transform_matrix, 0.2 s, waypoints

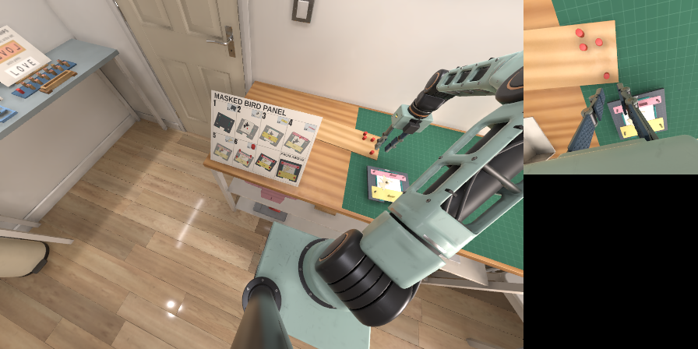R 590 -177 914, -2 1 -100, 7 -100 -1, 30. Base. Head 20 62. Camera -20 157 1515, 44 16 -88, 34 -94 0
matrix: 0.997 0.072 -0.021 0.590 0.073 -0.997 0.005 -0.177 -0.020 -0.007 -1.000 0.914; gripper: 0.030
base: 0.000 0.000 0.000
head: 0.349 1.082

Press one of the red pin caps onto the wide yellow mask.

matrix: 1.000 0.003 -0.009 0.607 0.003 -1.000 0.001 -0.169 -0.009 -0.001 -1.000 0.895
